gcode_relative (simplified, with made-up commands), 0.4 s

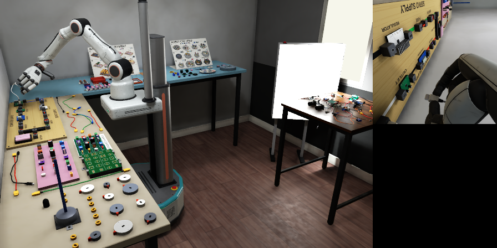R 640 -307 967, 80 8 -60, -6 100 4, 0, tips 23 51 154, 26 81 157, 9 64 89, -15 61 80, -31 60 72. Base. Camera 519 1828 1516, -41 -83 -39, -89 45 -2

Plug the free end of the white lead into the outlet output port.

G91 G1 X30.6 Y14.2 Z-37.5 A-0.1 B-10.4 C-0.4 S0.4
